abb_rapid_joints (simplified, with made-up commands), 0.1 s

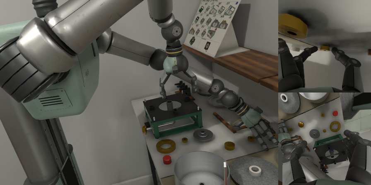R joints 120 -13 -111 94 -59 27 23, 408 146 1094, 0 0 -100, -100 5 0, 99, tips 0 -59 145, 23 58 147, 0 58 147, -23 58 147. L joints 57 24 -89 44 -13 1 -11, 785 168 818, 64 -36 -68, 42 90 -8, 37, tips 0 28 144, 23 -100 131, 0 -26 146, -23 -99 132. Torso joints 841. Base. Camera 338 -659 1448, -9 92 -38, 99 3 -17
T_ROB_R: MoveAbsJ [120.0,-13.3,-111.2,94.3,-59.0,26.7,22.6], v10, fine, tool0;
T_ROB_R: g_MoveTo 99.2;
T_ROB_R: Set_thumb [0.0,-58.9,145.3];
T_ROB_R: Set_index [23.0,57.9,146.7];
T_ROB_R: Set_middle [0.0,58.0,146.8];
T_ROB_R: Set_ring [-23.0,58.0,147.1];
T_ROB_L: MoveAbsJ [57.2,23.5,-89.1,43.9,-13.1,1.1,-10.7], v10, fine, tool0;
T_ROB_L: g_MoveTo 37.0;
T_ROB_L: Set_thumb [0.0,28.3,144.5];
T_ROB_L: Set_index [23.0,-100.4,131.2];
T_ROB_L: Set_middle [0.0,-26.4,146.3];
T_ROB_L: Set_ring [-23.0,-99.3,132.1];
Set_torso [840.9];
Set_base [0.0,0.0,0.0];

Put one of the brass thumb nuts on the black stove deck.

T_ROB_R: MoveAbsJ [119.9,-13.4,-111.3,94.1,-59.0,26.8,22.5], v10, fine, tool0;
T_ROB_R: g_MoveTo 99.6;
T_ROB_R: Set_thumb [0.0,-59.0,145.2];
T_ROB_R: Set_index [23.0,57.6,146.6];
T_ROB_R: Set_middle [0.0,57.5,146.7];
T_ROB_R: Set_ring [-23.0,57.6,147.0];
T_ROB_L: MoveAbsJ [57.0,23.1,-89.1,43.0,-13.1,1.4,-10.8], v40, fine, tool0;
T_ROB_L: g_MoveTo 37.8;
T_ROB_L: Set_thumb [0.0,28.2,144.4];
T_ROB_L: Set_index [23.0,-103.4,128.2];
T_ROB_L: Set_middle [0.0,-26.6,146.2];
T_ROB_L: Set_ring [-23.0,-104.0,127.5];
Set_base [0.0,-0.1,0.0];
